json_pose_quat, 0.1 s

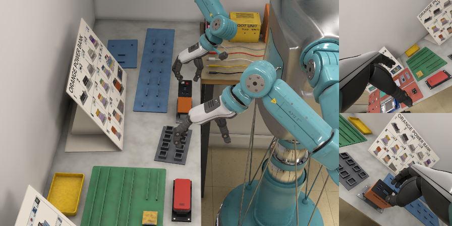R 384 -89 978, 1 0 -100, 100 -9 1, 35, tips 16 22 125, 24 73 126, 6 72 126. L 393 409 1179, 0 0 -100, -100 0 0, 96, tips 15 12 123, 21 -106 124, 4 -106 125. Base. Camera 518 1210 1997, -4 -74 -67, -100 5 1
{"right": {"position": [0.384, -0.089, 0.978], "rotation": [0.002, 0.737, 0.676, 0.003], "gripper": 0.035, "thumb": [0.016, 0.022, 0.125], "index": [0.024, 0.073, 0.126], "middle": [0.006, 0.072, 0.126]}, "left": {"position": [0.393, 0.409, 1.179], "rotation": [0.001, -0.707, 0.707, -0.001], "gripper": 0.096, "thumb": [0.015, 0.012, 0.123], "index": [0.021, -0.106, 0.124], "middle": [0.004, -0.106, 0.125]}, "base": [0.000, 0.000, 0.000]}

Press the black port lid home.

{"right": {"position": [0.372, -0.088, 1.003], "rotation": [0.002, 0.737, 0.676, 0.002], "gripper": 0.061, "thumb": [0.015, 0.008, 0.125], "index": [0.024, 0.086, 0.126], "middle": [0.006, 0.085, 0.125]}, "left": {"rotation": [0.000, -0.707, 0.707, 0.000]}}
